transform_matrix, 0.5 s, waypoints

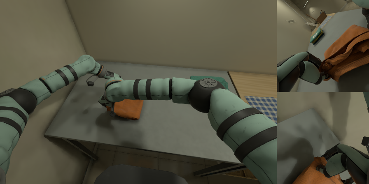R 425 204 67, 13 -16 -98, 24 96 -12, 4, tips 13 32 103, 17 50 105, 4 49 105. L 564 201 68, 7 -10 -99, -23 97 -12, 0, tips 12 -36 102, 18 -48 105, 2 -49 105. Base. Head 8 46. Camera 121 13 596, 62 10 -78, 14 -99 -1
right matrix: -0.962 0.237 0.134 0.425 0.215 0.964 -0.158 0.204 -0.167 -0.124 -0.978 0.067; gripper: 0.004; thumb: 0.013 0.032 0.103; index: 0.017 0.050 0.105; middle: 0.004 0.049 0.105
left matrix: -0.970 -0.230 0.075 0.564 -0.237 0.966 -0.103 0.201 -0.049 -0.118 -0.992 0.068; gripper: 0.000; thumb: 0.012 -0.036 0.102; index: 0.018 -0.048 0.105; middle: 0.002 -0.049 0.105
base: 0.000 0.000 0.000
head: 0.139 0.803

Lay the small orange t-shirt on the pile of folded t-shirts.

right matrix: -0.962 0.237 0.134 0.430 0.214 0.963 -0.166 0.199 -0.168 -0.131 -0.977 0.083; gripper: 0.000; thumb: 0.018 0.064 0.084; index: 0.017 0.025 0.092; middle: 0.004 0.036 0.099
left matrix: -0.972 -0.220 0.076 0.568 -0.228 0.967 -0.112 0.195 -0.049 -0.126 -0.991 0.084; thumb: 0.017 -0.064 0.085; index: 0.016 -0.026 0.094; middle: 0.004 -0.036 0.098
head: 0.138 0.803
